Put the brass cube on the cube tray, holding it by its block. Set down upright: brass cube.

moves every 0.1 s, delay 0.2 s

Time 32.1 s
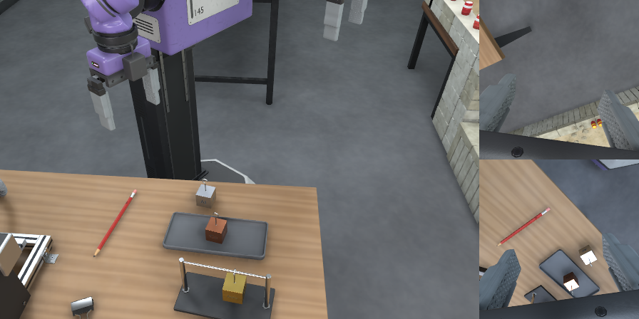C541 R455607406500600500563500578094e467511478 L557587451500600500563500578094e563537535

hold
R503500498499502500500
R507501493498504499500
R516503484496509499500
R526505474494514498500
R535507464491519497500
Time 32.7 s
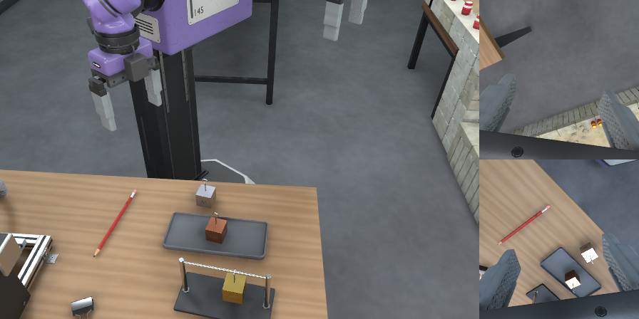C541 R457607405500600499565501576094e468511478 L557587451500600500563500578094e563537535

R542509458490523496460
R544510454489525496500
R546510453488525496500e517513477
R545511452487525496500e513512476
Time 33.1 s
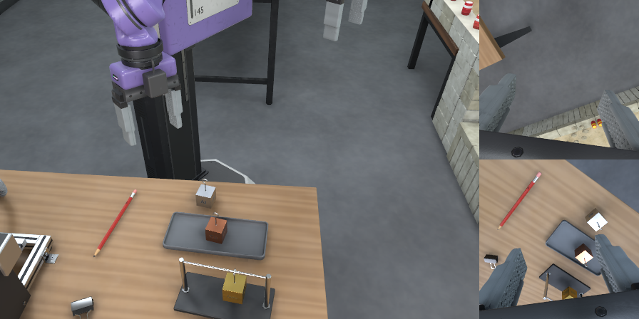C541 R469610393502599489581505558064e473514473 L557587451500600500563500578094e563537535

R545511452487526495500e512514475
R543512452487526495500e515518474
R543513452487526495500e520524474
R541516452487525495500e524529474
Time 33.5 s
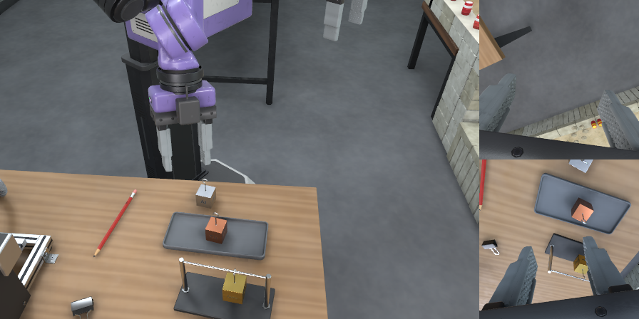C541 R486614374500596473596507525054e481520462 L557587451500600500563500578094e563537535

R539518452488525496500e529538476
R533520456489523496500
R526521461490520496500
R518519471491516497500
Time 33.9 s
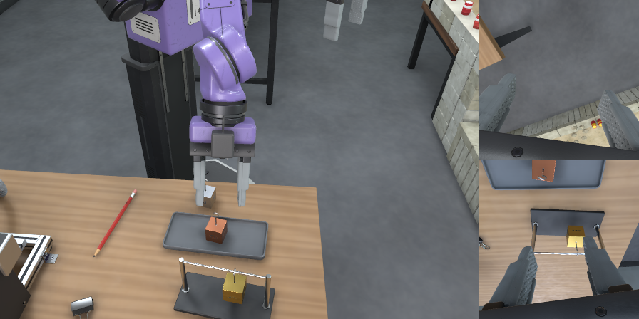C541 R499620360495592462600505498054e487529455 L557587451500600500563500578094e563537535

R509515481493511498500
R503509490
hold
R500501499499501500500
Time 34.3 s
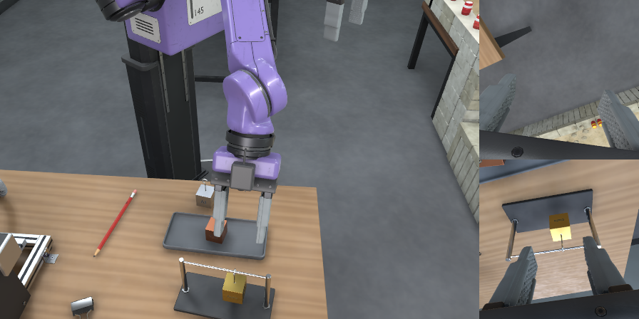C541 R505627350490589455598500479054e495543449 L558587451500600500563500578094e563537535

hold
hold
R500500499
R499504497
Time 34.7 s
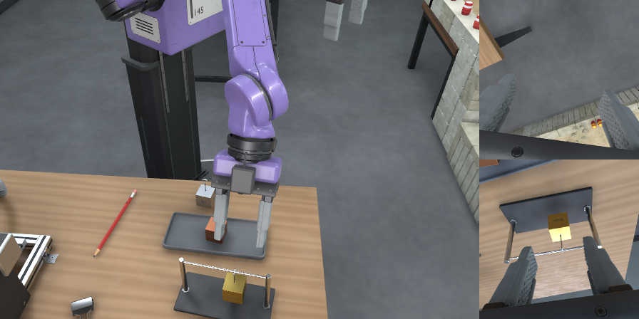C541 R505627350489588454598500478054e496543449 L557587451500600500563500578094e563537535

R499510495
R498520491
R497529487
R496532484
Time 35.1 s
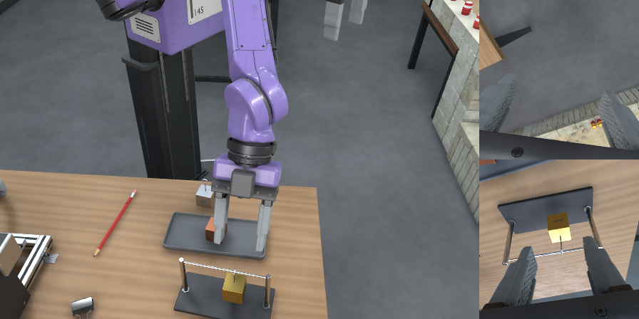C541 R504629348489588454598500478054e496544448 L557587451500600500563500578094e563537535

R496531484
R497525487
R498520490
R499513493
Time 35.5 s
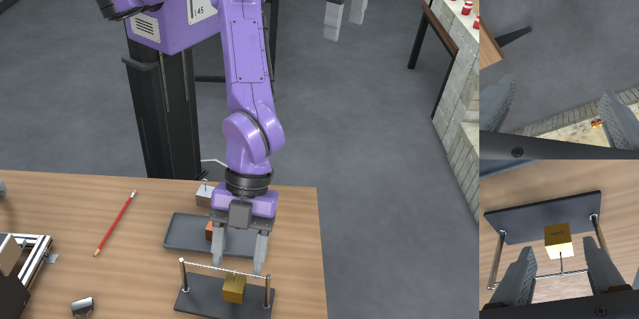C541 R503641342489588455597501478054e495553440 L557587451500600500563500578094e563537535

R499509495
hold
hold
hold
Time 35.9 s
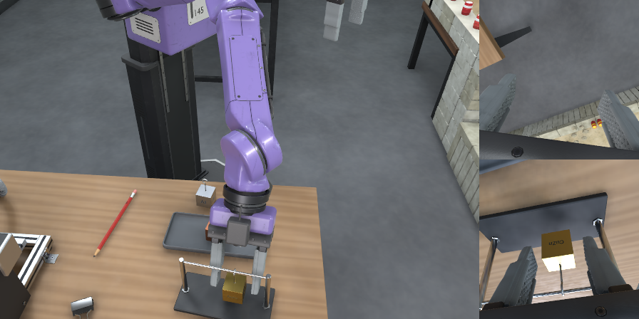C541 R503645340489588454597500478054e495555438 L558587451500600500563500578094e563537535

R500500501500500500460
R500500500500500500460
R500500500500500500467
hold
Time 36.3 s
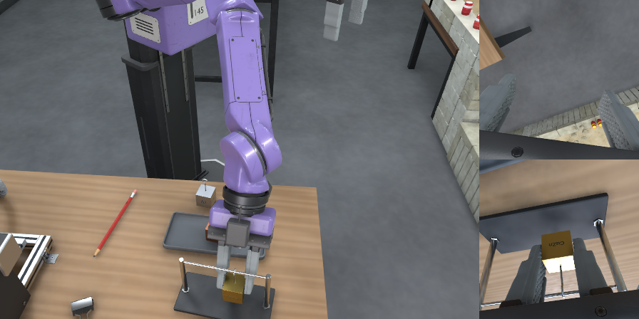C541 R503645340489588454598500478032e495556438 L557587451500600500563500578094e563537535

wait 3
Re492492494
Re486487489
Re482484486
Re481485487
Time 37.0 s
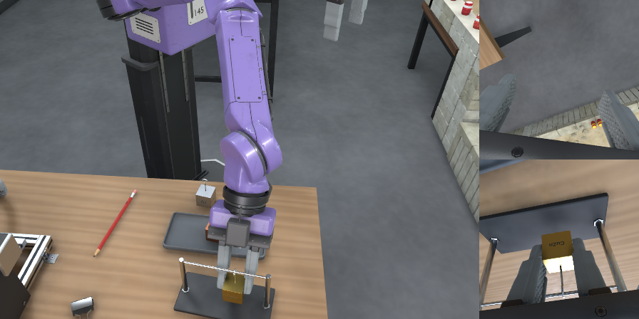C541 R503645340489588454597500478032e493554436 L558587451500600500563500578094e563537535

Re480487486
Re480489486
Re479490486
R500501501e479491486
